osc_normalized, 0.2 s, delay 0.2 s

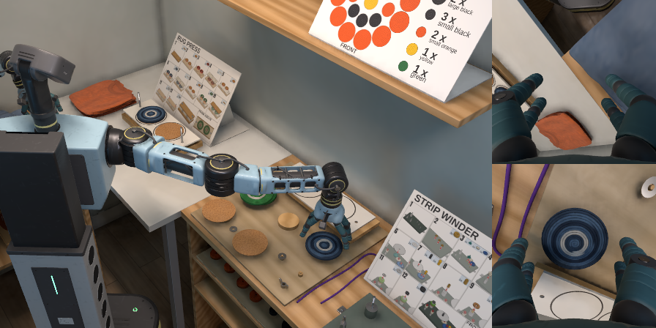R -39 -792 71, 0 0 -100, 34 94 0, 112, tips 19 -66 131, 19 66 131, -19 66 131, -19 -66 131. L 431 165 160, 4 -31 -95, 0 95 -31, 78, tips 19 47 131, 19 -47 131, -19 -47 131, -19 47 131. Base. Camera -1189 -570 1257, 78 1 -63, 2 -100 1

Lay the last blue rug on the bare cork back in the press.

[-0.004, 0.007, -0.118, 0.002, 0.001, -0.013, -1.00, 0.000, 0.000, 0.000, 0.000, 0.000, 0.000, 0.000, 0.000, 0.000, 0.000, 0.000, 0.000, 0.000, 0.000, 0.000, 0.000, 0.000, 0.000, -0.39, 0.000, 0.000, 0.000, 0.000, 0.000, 0.000, 0.000, 0.000, 0.000, 0.000, 0.000, 0.000, 0.000, 0.000, 0.000]
